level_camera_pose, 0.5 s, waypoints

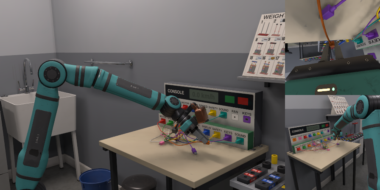R 268 457 1317, 67 67 -31, 43 0 91, 15. Camera 531, -1 18 98, 100 4 0
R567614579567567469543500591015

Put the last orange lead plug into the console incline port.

R527593579571570487518500598000
